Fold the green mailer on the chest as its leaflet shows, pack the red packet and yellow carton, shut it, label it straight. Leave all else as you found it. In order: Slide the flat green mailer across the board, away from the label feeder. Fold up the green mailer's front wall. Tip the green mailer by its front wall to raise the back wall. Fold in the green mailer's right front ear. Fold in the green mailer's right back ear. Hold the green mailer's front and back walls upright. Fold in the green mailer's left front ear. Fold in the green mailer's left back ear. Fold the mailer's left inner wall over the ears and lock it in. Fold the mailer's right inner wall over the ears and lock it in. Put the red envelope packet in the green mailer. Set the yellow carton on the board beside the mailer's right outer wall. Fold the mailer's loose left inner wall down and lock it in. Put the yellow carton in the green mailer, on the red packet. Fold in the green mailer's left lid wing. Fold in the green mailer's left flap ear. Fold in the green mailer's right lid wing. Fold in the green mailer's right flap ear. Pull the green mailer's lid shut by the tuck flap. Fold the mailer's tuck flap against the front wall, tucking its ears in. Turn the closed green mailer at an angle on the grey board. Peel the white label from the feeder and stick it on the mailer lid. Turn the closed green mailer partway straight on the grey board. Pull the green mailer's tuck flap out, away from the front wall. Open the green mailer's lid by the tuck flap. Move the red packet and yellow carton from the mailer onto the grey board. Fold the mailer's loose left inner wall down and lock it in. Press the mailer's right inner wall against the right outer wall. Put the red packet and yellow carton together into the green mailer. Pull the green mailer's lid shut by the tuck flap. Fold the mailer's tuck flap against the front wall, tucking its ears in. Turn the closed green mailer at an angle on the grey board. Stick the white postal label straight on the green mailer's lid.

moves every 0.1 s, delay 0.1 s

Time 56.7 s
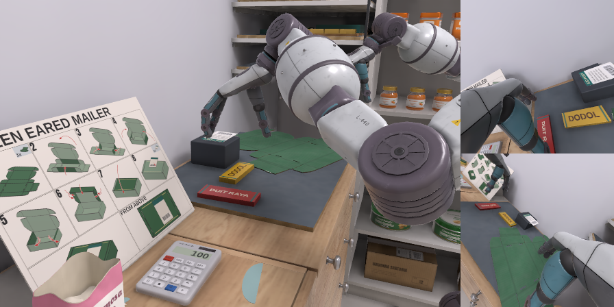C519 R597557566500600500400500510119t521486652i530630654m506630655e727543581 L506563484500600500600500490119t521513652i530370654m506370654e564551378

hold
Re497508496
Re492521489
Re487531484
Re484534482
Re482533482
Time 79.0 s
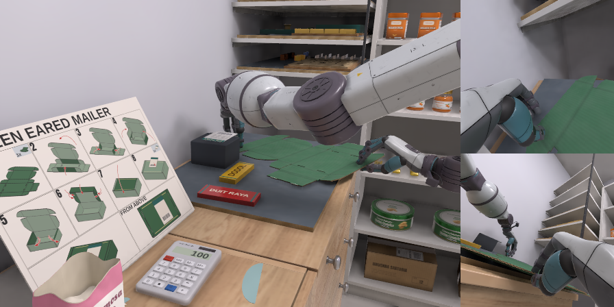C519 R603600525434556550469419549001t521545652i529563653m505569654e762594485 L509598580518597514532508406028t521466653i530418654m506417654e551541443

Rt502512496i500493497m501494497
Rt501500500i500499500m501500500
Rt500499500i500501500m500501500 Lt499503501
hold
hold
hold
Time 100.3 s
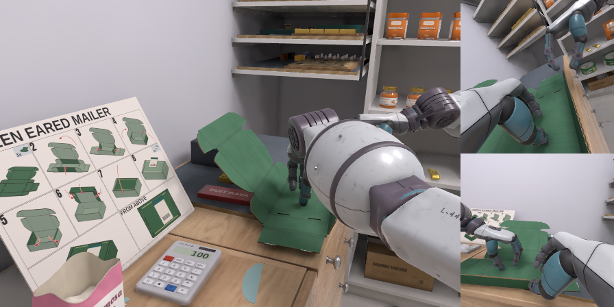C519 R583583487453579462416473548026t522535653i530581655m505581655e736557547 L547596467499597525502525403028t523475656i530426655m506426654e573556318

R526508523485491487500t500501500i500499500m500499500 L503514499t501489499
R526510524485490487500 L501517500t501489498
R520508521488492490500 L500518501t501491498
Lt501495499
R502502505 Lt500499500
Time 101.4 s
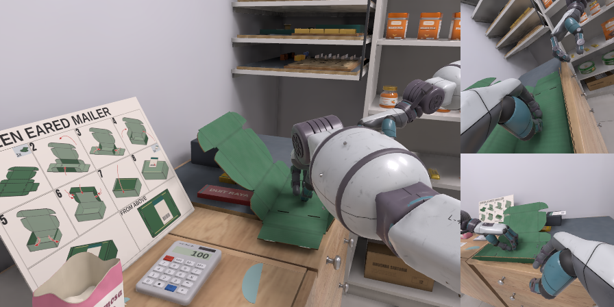C519 R597586497475574438408500538023t522536653i530580655m505580655e739526565 L548598467499597526503526403004t522450651i530426655m506426654e573556318

R499501500e508521487 Lt499515504e501501499
Re510525484 Lt499517504
Re509525483 Lt499518504
Re509527481 Lt499519504
R498501500e508529479 Lt499520504
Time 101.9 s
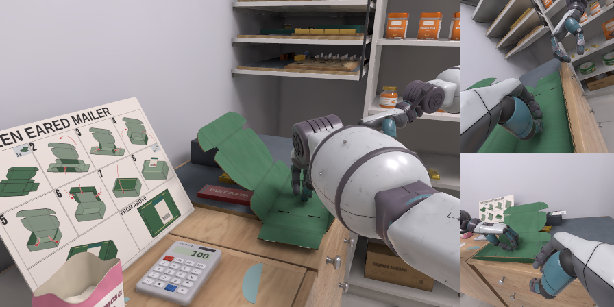C519 R597586497475574438408500538023t522536653i530580655m505580655e743538557 L548598467499597526503526403005t522452652i530426655m506426654e573556318

Re508531477 Lt499521504
Re507532475 Lt499522504
Re506533472 Lt498523504
R498500500e505534470 Lt499524504
Re503535467
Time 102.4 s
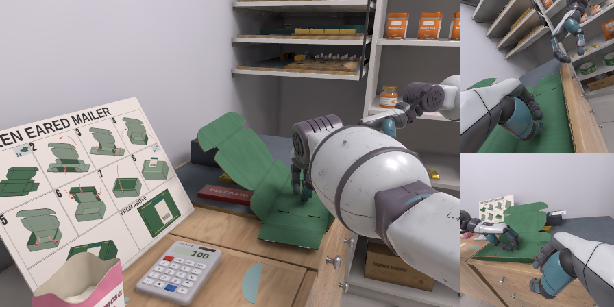C519 R597586497474574438408500538023t522536653i530580655m505580655e747554544 L548598468499596526503526404007t522453652i530426655m506426654e573556318

Re501536465 Lt499524504
Re499534466 Lt499525504
Re499522477 Lt499526504
hold
Lt499527505
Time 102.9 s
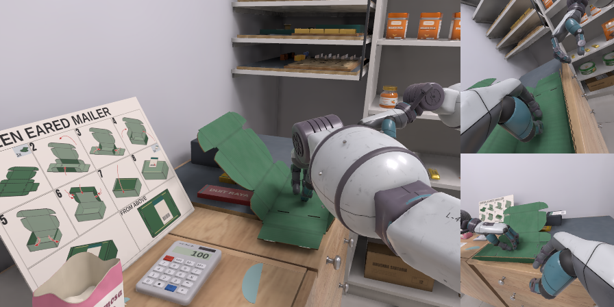C519 R597586497474574438408500538023t522536653i530580655m505580655e747566531 L548598468499596526503526404008t522454652i530426655m506426654e573556318

Lt499527505
Lt498528504
hold
R498500505500497500500
R498500512500493500500 Lt499529504
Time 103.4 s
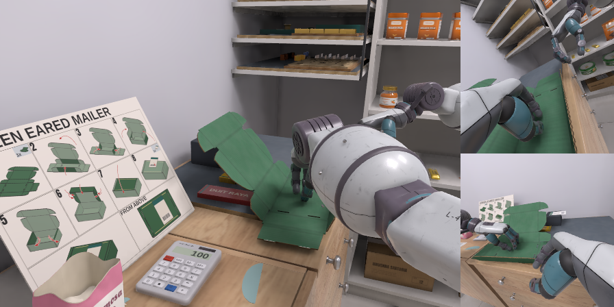C519 R597587497475574438407500537023t522536653i530580655m505580655e747566532 L548598468499596526503526404009t522455652i530426655m506426654e573556318

R495505512497494501500
R492513505493497502500 Lt499530504
R490519498490500503500
R489519496490500504500 Lt498530504
R489519496490500504500
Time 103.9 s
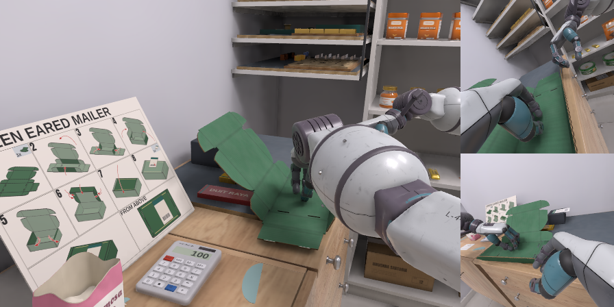C519 R593592499476566428405500532023t522536653i530580655m505580655e745565534 L548598468499596526503526404009t522455652i530426655m506426654e573556318

R489518497490500503500 Lt498531504
R484512500490500503500
R476503503491500503500 Lt499530503
R470496507492500503500
R469495507492500502500i500501500
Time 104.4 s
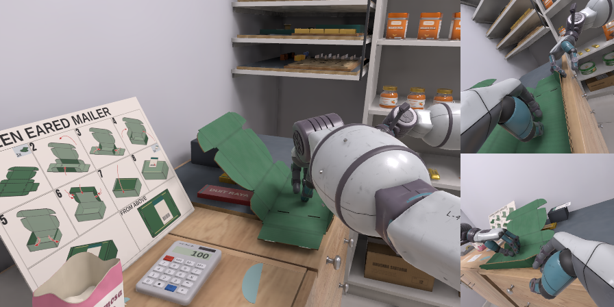C519 R584595499473551418405500531023t522536653i530579655m505580654e737573530 L548597468499596526503526404012t521458653i530426655m506426654e573556318

R476496502
R484498496498501500500i500502500 Lt499528503
R489498493
R490499491500501501500
R489502486502500505500i500504501
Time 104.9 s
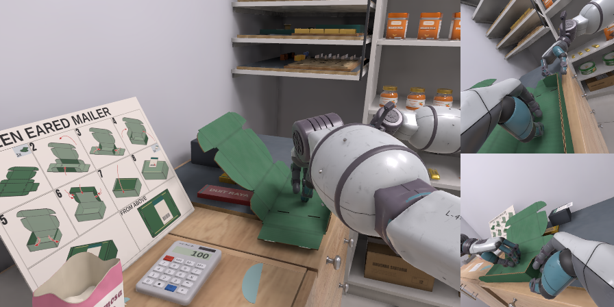C519 R576593497472547416405500532023t521536653i530579654m505580654e729576529 L548597468499597526503526404012t522458653i530426655m506426654e573556318

R489506480504500511500t500501500i500502501m500499500 Lt499527503
R490506475503500510500t500504500i500497500m500496500
R491504473t500505499i500496499m500498499
R492501478t500506499
R494502484t501507498i500497499m500498499 Lt499527503
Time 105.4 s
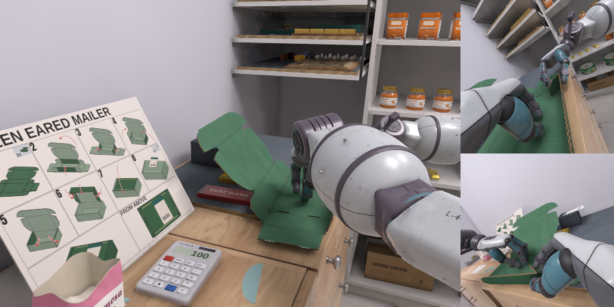C519 R572595486467546418406488532018t521539653i530577654m506577654e727582520 L548597468499597526503526404012t522458653i530426655m506426654e573556318

R495502488t501507499i500497500 Lt499526503
R495501489t501506499
R497500500t500501500i500500499m500501500
R501500514t500497500i500502500m500502500
R503500524t500496500i500503500m500503500
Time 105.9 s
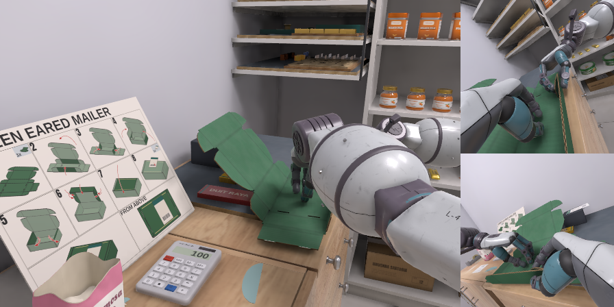C519 R571595485467546418406488532016t521540653i530576653m505577653e727583520 L548598468499596526503526404011t522457653i530426655m506426654e573556318

R504500527
R501498537499500495500t500499500i500502500m500502500
R498496548497500489500i500501500 Lt498526503
R486496550498500489500
R475499541500500494500t500499500
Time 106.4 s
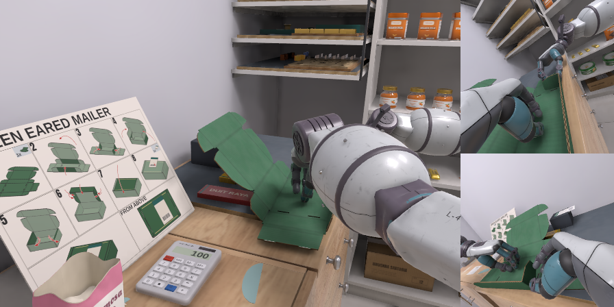C519 R571593504471547417405499532022t521537653i530579654m505579653e724576531 L548598468499596526503526404012t521458653i530426655m506426654e573556318

R468501532503500498500i500501501m500501501 Lt499525503
R466502530504500498500
R466502530504500498500m500501501
R466502530504501499500t500499500i500501500m500501500
R465502526503501499500 Lt499525504
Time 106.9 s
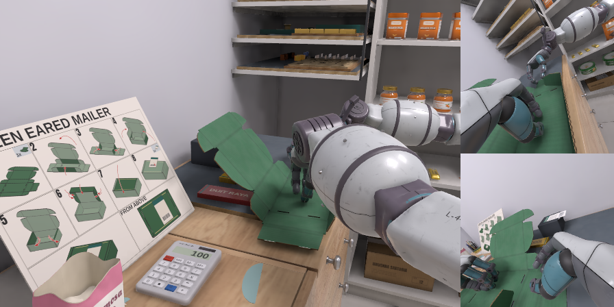C519 R555594520473552419405500531024t521536653i530580655m505581654e705575536 L548598468499597526503526403011t522458652i530426655m506426654e573556318

R463502519503501499500
R461501514503500499500
R461501513503501499500
R461501514503501499500
R462502513503501499500
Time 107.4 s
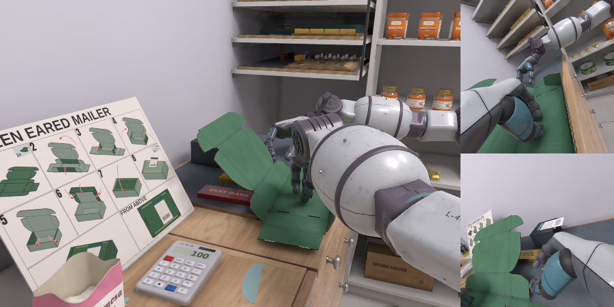C519 R536595528474555421405500531025t521535653i530581655m505581654e685573537 L548598468499597526503526403011t522457653i530426655m506426654e573556318

R468502497
R477503477
R498506470499501501500 Lt498524503
R517506476497500501500
R523505485495500498500
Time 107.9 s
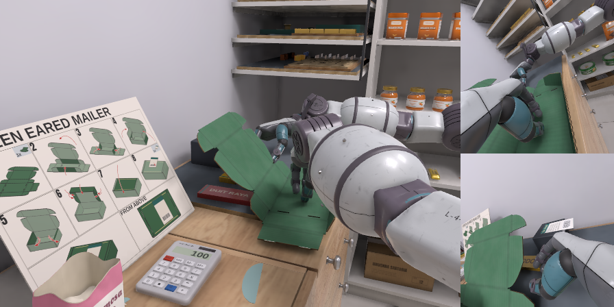C519 R530596520474555421405500532025t521535653i530581655m505581654e680575534 L548598468499597526503526404011t522457653i530426655m506426654e573556318

R515498488495500493500
R505498491497500493500t500498501
R500501495
R499502498t500498501 Lt499523504
hold
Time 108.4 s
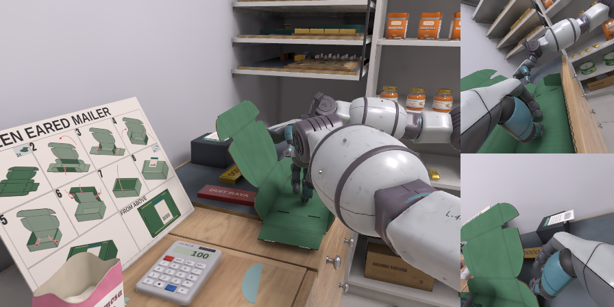C519 R535595517478553418405508531025t521535653i530581655m505581654e683574535 L548598468499597526503526404011t522457653i530426655m506426654e573556318

Rt500498500
hold
R500500498499501497500 Lt499524503
R503497493497501493500
R503497491496500490500
